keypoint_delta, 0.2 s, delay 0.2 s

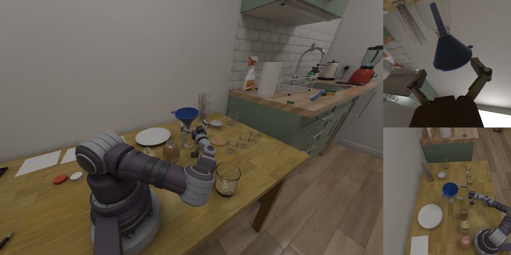R 4 243 509, -27 -14 95, -96 0 -27, 92. Camera 1155, 0 47 88, 100 0 0

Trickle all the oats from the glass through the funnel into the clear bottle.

R551467416520548498515547516
